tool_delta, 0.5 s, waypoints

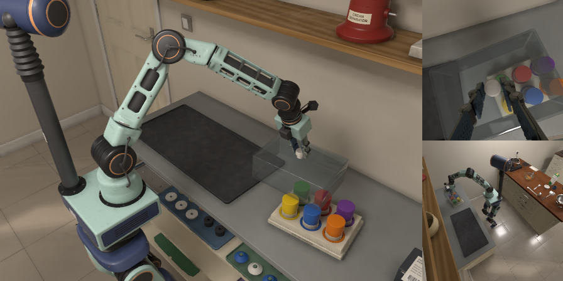R 267 788 1009, 29 92 28, 68 1 -73, 33. Base. Camera 1865, -3 59 81, 100 5 0

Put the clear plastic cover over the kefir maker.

R467605524501501496490 B500500500
